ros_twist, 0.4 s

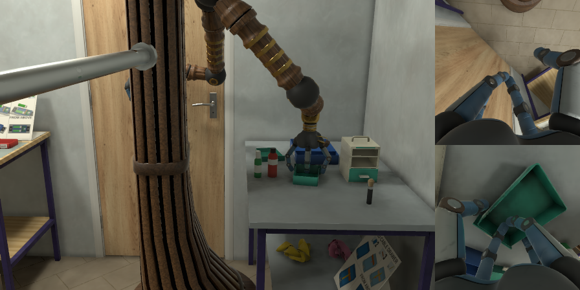R 509 117 838, 0 0 -100, -96 30 0, 114, tips 0 -66 179, 9 0 179, 0 67 179, -9 0 179. L -284 538 1040, 0 0 -100, -5 -100 0, 150, tips 0 85 178, 8 0 181, 0 -85 179, -4 0 181. Base. Camera 44 -1639 1460, 4 96 -28, 100 -4 -1

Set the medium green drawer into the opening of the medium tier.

right_twist: {linear: {x: 0.000, y: -0.002, z: -0.002}, angular: {x: 0.00, y: 0.00, z: 0.00}}
right_gripper: {position: 0.098}
right_thumb: {thumb_x: 0.000, thumb_y: 0.018, thumb_z: 0.000}
right_index: {index_x: 0.000, index_y: 0.000, index_z: 0.000}
right_middle: {middle_x: 0.000, middle_y: -0.016, middle_z: 0.000}
right_ring: {ring_x: 0.003, ring_y: 0.000, ring_z: 0.001}
left_twist: {linear: {x: 0.000, y: 0.000, z: 0.000}, angular: {x: 0.00, y: 0.00, z: 0.00}}
left_gripper: {position: 0.150}
left_thumb: {thumb_x: 0.000, thumb_y: 0.000, thumb_z: 0.000}
left_index: {index_x: 0.000, index_y: 0.000, index_z: 0.000}
left_middle: {middle_x: 0.000, middle_y: 0.000, middle_z: 0.000}
left_ring: {ring_x: 0.000, ring_y: 0.000, ring_z: 0.000}
cmd_vel: {linear: {x: 0.000, y: 0.000}, angular: {z: 0.000}}
